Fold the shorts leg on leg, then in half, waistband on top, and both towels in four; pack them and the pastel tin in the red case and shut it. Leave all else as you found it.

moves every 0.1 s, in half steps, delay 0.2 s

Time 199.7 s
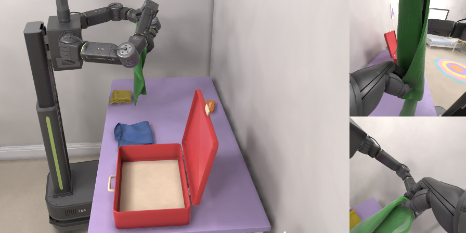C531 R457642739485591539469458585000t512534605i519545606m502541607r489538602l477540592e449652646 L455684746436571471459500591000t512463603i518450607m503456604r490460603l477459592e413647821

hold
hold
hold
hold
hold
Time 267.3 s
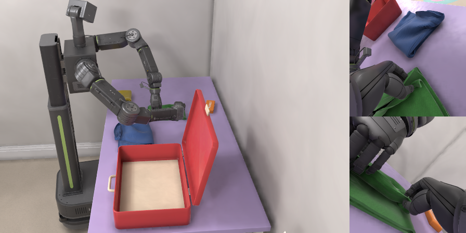C531 R509766713506584554508446584012t513529604i518555606m503552604r489554603l476554592e446722633 L474766713496596527490472596013t513472604i516447605m503446605r489448602l477447592e444675776

Rt500498500 Lt500501500i500499500l501498500
R498498501t500502500m500503501 Lm500501500
R497498499t500503500i499500500m500503501r500499500l500499500 L497498499
R499498496t500506499i499498499m500501500r500497500l500497500 L499498496t500501500i500498500m500498499r500498500l500498500e501512504
R498498490t500503499r500498500l500498500 L499498492e503520503
R499498486t500499500i500498500r500501500l500502500 L499498487m500498500e503520501
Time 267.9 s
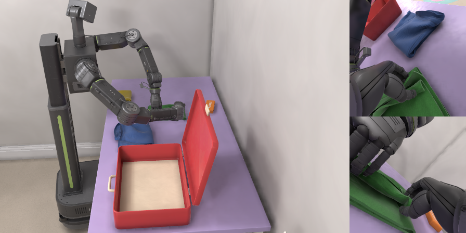C531 R509766712506584554508446584021t513524604i518559605m503557605r489555602l477556592e446722633 L474766713496596527490472596021t513478605i518444605m503444605r489443602l477442592e444676776

R499498477496500501500t500496501i500499500r500504500l500504500 L497498477497498497500e504524499
R500498468493500503500t500496501r500504500l500504500 L498498468492496497500e503524497
R499496460491500504500m500502501 L496498458488494498500e504532494
R499494453488500503500 L497498454488494498500e502534495
R498492451489500500500 L497494449488496498500e503542492
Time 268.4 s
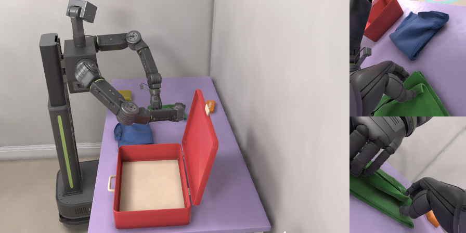C531 R509766707505586552508448585023t513522605i518559605m503557604r489558602l477559592e446721630 L474766708497597525488475596024t512479605i518442605m503442605r489442602l477441592e444680776

R498488447492500501500t500498500i499499500m500503501r500501500l500501500 L499488449488498496500t500501500i500499500m500499500r500499500l500499500e502542495
R497478449494500500500 L496478452490498497500e500532496
R498464451i499499500m501504501r500502500l500502500 L495466459t500502500i500498500m500498500r500498500l500498500e501520491
R495446459494504500500t500499500i500501500m500501500 L489448472m500499500e500508504
R491432467490508502500t500499500i500502500 L486434486t500502500m500499500r500498500l500498500
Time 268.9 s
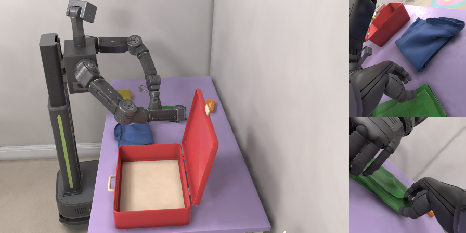C531 R509764696504588547509453588026t513520605i517558605m503560606r489559602l477561592e443716625 L474764697497598518485482597026t512480605i518441605m503441605r489441602l477440592e445686774

R486422475484510502500t500498500m500500499r500501500l500502500 L482424503t500502500i500499500m500499500e501498530
R484422481482510503500 L482422514e500502539
R485440489487508501500 L486442514l500499500e500508532
L494466511e500508517
R496486500498502501500
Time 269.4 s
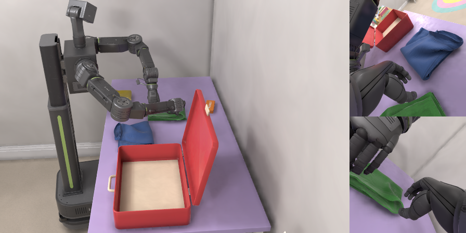C531 R507750691506592538515462591029t512518605i517560605m504560605r489561602l477563592e440707618 L471750697498598517485483597029t512482605i518440605m503440605r489439602l477438592e445685780

hold
R498498501
hold
L496498501
L496498501
R498498505 L495498504
hold
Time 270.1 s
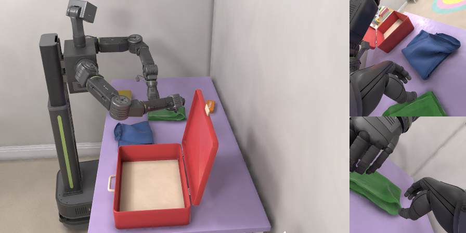C531 R507748690506593537516462591029t512518605i517560605m504560605r489561602l477563592e439705617 L471748697498598517485482597029t512482605i518440605m503439605r489439602l477437592e445686781

hold
hold
hold
R500494504498506501500t500499500i500501500m500501500r500501500 L497492510497498499500e499474503
R503490507498510501500t500498500i500502500m500502500r500502500l500501500 L498488518495492498500e494438507
R506488510496516501500 L498482529493488498500e487402505
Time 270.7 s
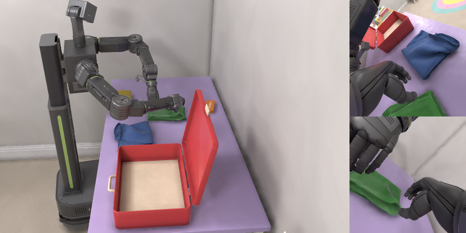C531 R507748691506593537516462591030t512518605i517560605m504560605r489561602l477563592e440705617 L471748698498598517485482597029t512482605i518440605m503439605r489439602l477437592e445685781

R510486513496520501500t500498500i500502500m500502500r500502500l500502500 L498478538492484497500i500499500m500499500r500499500e479386502
R513482516496524501500 L501474545490480497500e470380499
R516482518494526502500t500498500i500502500m500502500r500502500l500502500 L501472551490476496500t500501500l500499500e464388501
R517482521494530502500t500498500i500502500m500502500r500502500l500502500 L503470557488474496500e460396503
R520482524493532503500t500498500i500502500r500502500l500502500 L503468561487472494500e458408508
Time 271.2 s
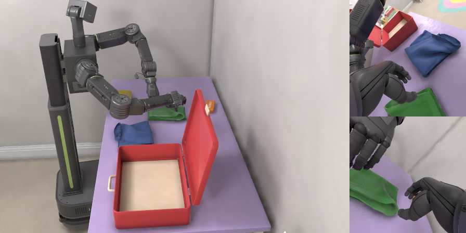C531 R509746693509594534528465589035t512516605i517563605m504563605r489563602l476565592e440703617 L471745703498599512476488596030t512482605i518439605m503439605r489438602l477437592e440663782

R523482530492534501500t500497500i500503500m500502500r500503500l500503500 L502468566487470494500e457416511
R523482532492538501500r500502500 L501468568484468493500t501501500i500499500m500499500r500499500l500499500e456426515
R527484535493540503500t501497500i500503500m500503500r500503500l501503500 L501470573484466493500e455434518
R528484538493542503500 L500472575484466493500t500501500i500499500
R530488542493544503500t500496500i500504500m500504500r500504500l500503500 L500478577484464493500t500501500
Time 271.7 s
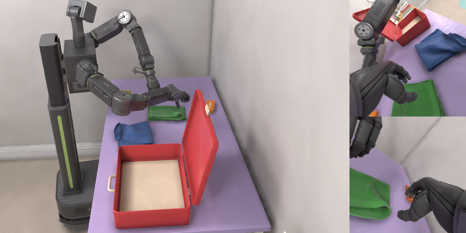C531 R514743698514596526549471582041t512512605i517566605m503566605r489567602l476569592e443699619 L472739716501600502457499590032t513483604i518438605m503438605r489438602l477436592e431645784

R532490543493544503500t500498500i500502500m500502500r500502500 L501482579486464493500t500501500i500499500m500499500r500499500l500499500e465462525
R535494546493546503500t500496500i500504500m500504500r500504500l500503500 L501486579489462494500e468466521
R538496547495546504500i500502500r500502500 L504488580493460494500t500501500i500499500l500499500e472476533
R539500549495548504500t500495500i500504500m500505500r500504500l500503499 L503490578496458495500e478488547
R540502551498548505500t500497500m500503500 L503492578499458496500t500501500i500499500m500499500r500499500l500499500e482500563
